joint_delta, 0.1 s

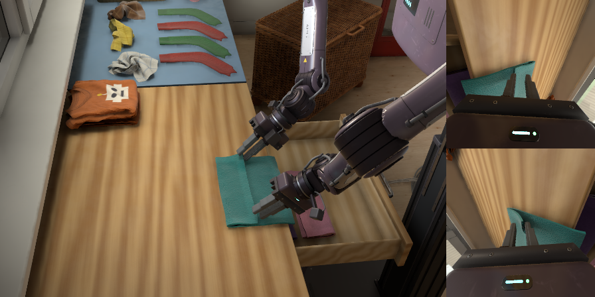R joints 38 47 -116 90 37 -34 -7, 420 -197 798, 72 14 -68, -68 0 -73, 18. L joints 58 11 -140 84 14 -64 36, 415 25 798, 73 -10 -68, 68 0 73, 19. Torso joints 888. Base. Camera 645 842 1717, -12 -75 -65, -99 13 3

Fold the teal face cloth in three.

R477501481508571504460503 L501477450512563464488500 B500500500
